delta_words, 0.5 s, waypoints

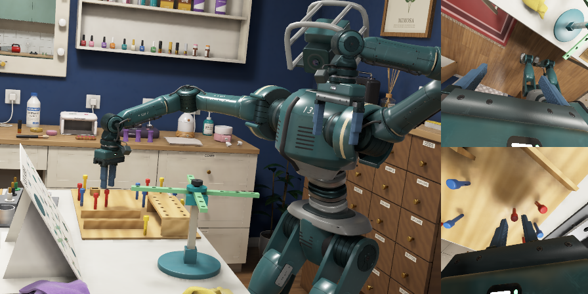R -336 512 1960, -1 100 -1, -46 -1 -89, 30. L 284 185 1352, 0 100 0, -54 0 84, 110. Base. Camera 603, 2 17 98, 100 -10 0

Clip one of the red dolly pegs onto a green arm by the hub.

R down 21 near 1
